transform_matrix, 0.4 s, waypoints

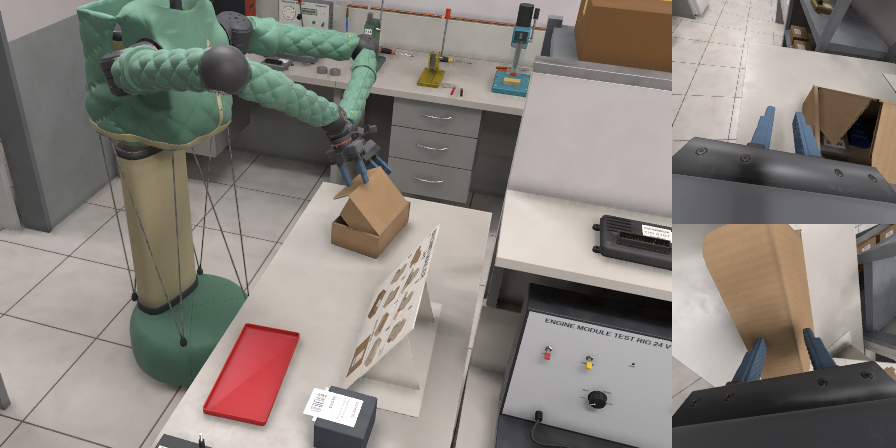R 726 53 187, 46 2 -89, 89 4 46, 53. L 725 257 124, 84 6 -53, 7 -100 0, 26. Base. Camera 1571 -1506 1180, -42 72 -55, 85 53 4
right matrix: -0.047 0.885 0.462 0.726 0.999 0.041 0.023 0.053 0.002 0.463 -0.886 0.187; gripper: 0.053
left matrix: 0.531 0.066 0.845 0.725 0.034 -0.998 0.056 0.257 0.847 -0.001 -0.532 0.124; gripper: 0.026
base: 0.000 0.000 0.000

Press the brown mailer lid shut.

right matrix: -0.046 0.883 0.467 0.728 0.999 0.039 0.024 0.052 0.003 0.467 -0.884 0.186; gripper: 0.052
left matrix: 0.759 0.065 0.648 0.793 0.045 -0.998 0.047 0.261 0.650 -0.006 -0.760 0.113; gripper: 0.034
base: 0.000 0.000 0.001
